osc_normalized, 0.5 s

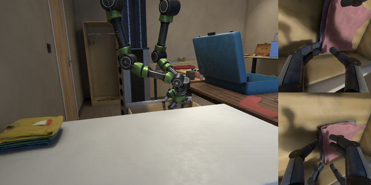R 342 55 717, -16 -35 -92, -21 -90 38, 24, tips 0 -21 146, 12 20 147, -12 20 146. L 228 86 717, 0 -42 -91, -15 -90 41, 25, tips 0 22 145, 12 -20 147, -12 -20 146. Base. Camera 1216 -645 1149, -86 44 -24, 47 88 -4

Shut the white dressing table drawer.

[0.010, 0.055, 0.342, 0.146, -0.065, 0.013, 0.61, 0.000, 0.000, 0.000, 0.000, 0.000, 0.000, 0.000, 0.000, 0.000, 0.015, 0.055, 0.349, 0.176, -0.063, 0.002, 0.61, 0.000, 0.000, 0.000, 0.000, 0.000, 0.000, 0.000, 0.000, 0.000, 0.000, 0.000, 0.000]
